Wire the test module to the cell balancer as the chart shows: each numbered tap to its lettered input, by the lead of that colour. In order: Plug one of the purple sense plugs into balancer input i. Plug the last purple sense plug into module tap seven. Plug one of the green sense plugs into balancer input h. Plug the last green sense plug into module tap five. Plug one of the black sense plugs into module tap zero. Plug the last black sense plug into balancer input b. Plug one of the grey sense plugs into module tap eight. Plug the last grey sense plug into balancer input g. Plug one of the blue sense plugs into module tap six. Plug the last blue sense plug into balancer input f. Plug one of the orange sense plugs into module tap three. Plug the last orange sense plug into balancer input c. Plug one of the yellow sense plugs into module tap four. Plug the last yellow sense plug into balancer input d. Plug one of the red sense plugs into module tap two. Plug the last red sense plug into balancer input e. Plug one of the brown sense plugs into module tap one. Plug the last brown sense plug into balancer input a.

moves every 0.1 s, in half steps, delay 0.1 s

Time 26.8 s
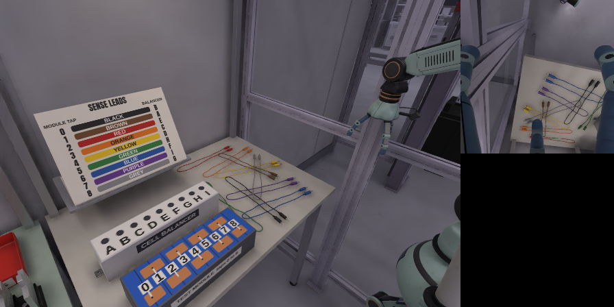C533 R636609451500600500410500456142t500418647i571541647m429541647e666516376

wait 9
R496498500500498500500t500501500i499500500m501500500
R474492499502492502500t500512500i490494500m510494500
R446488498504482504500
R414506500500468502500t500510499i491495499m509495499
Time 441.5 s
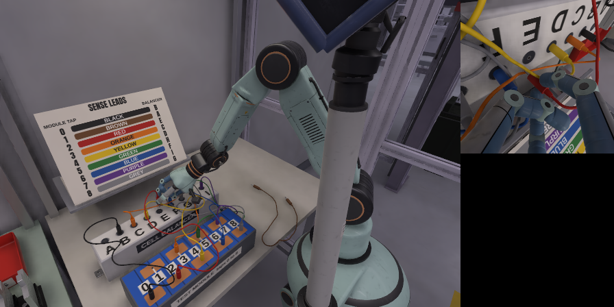C533 R445651411427566483436425485020t500528603i512505645m488506645e532535405

R503498488
R505498476
R503496476
R501494484
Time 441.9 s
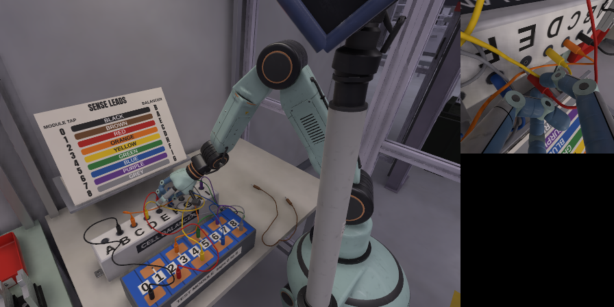C533 R446651408427566483436425485020t500528603i512505645m488506645e532534403

R500496492
hold
R500500500
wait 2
R502504500496504502500
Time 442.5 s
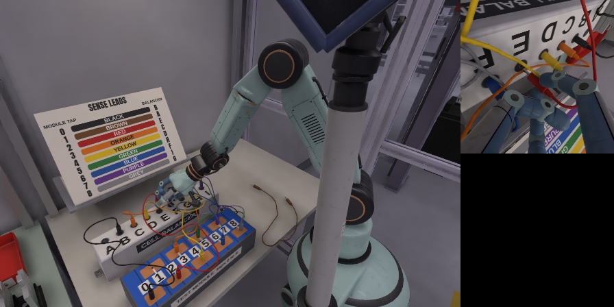C533 R446650407427566483436425485020t500528602i512505645m488506645e533534402

R504508500492506504500
R504510502
R502512502
R500516500
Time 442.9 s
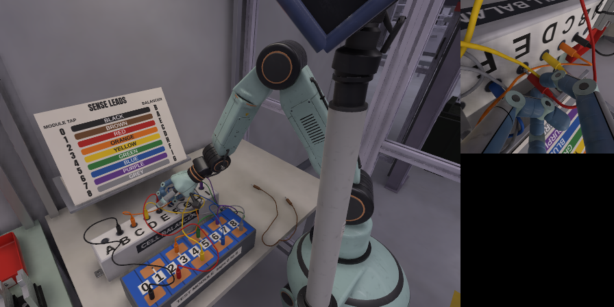C533 R446651407425564482437423489020t500528603i512505645m488506645e532535403

R500516498
R500512500
R500510500
hold
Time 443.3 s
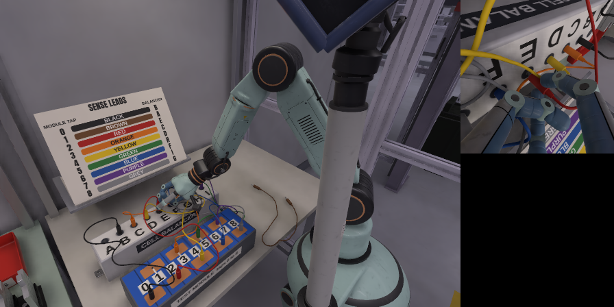C533 R447654407425564482437423489021t500528602i512506645m488507645e530536404

hold
hold
Ri508504500m492504500
Rt500500498i507504499m493504499
Rt500500497i507504499m493504499
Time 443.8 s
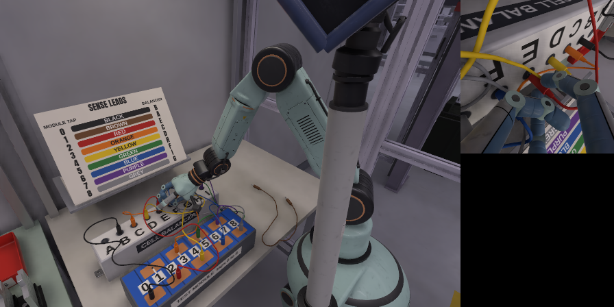C533 R446654407425564482437423489022t500528603i513507645m488508645e530537404

Ri504502501m496502501
Ri500500502m500500502
Ri498499502m502499502
Rt500500501m502498501
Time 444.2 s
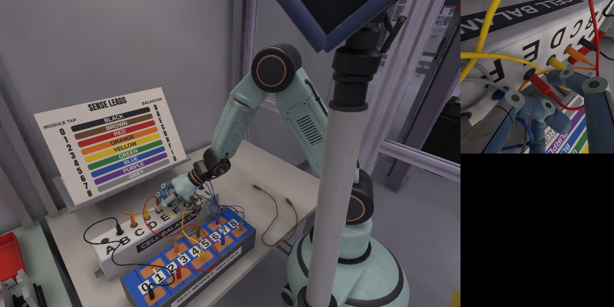C533 R446654407425564482437423489032t500528600i519511645m481512645e530537404

Rt500500502i498499501
Rm501499501
Rt500500502
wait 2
R500492500
